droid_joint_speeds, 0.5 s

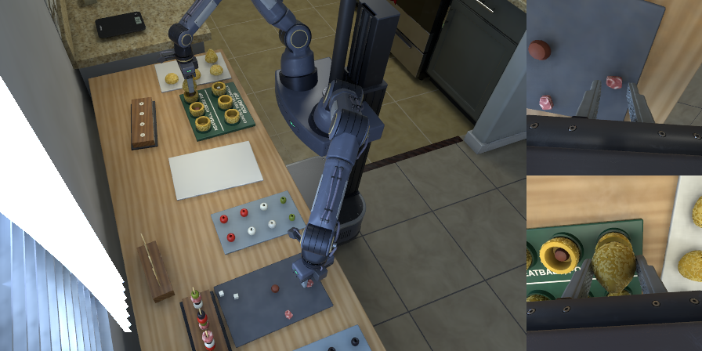R joints 7 35 12 92 -32 59 21, 505 -225 95, 0 0 -100, 0 -100 0, 54. L joints 53 46 1 49 -14 69 -129, 399 687 42, 0 0 -100, -98 -19 0, 33. Torso joints 535. Base. Camera 718 1142 1191, -23 -59 -78, -93 36 0

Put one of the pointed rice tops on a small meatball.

[0.01, 0.08, -0.04, 0.05, -0.04, -0.13, 0.03, 0.51, 0.01, 0.05, 0.00, 0.01, 0.00, -0.06, 0.00, 0.70, 0.000, 0.000, 0.000, 0.000]
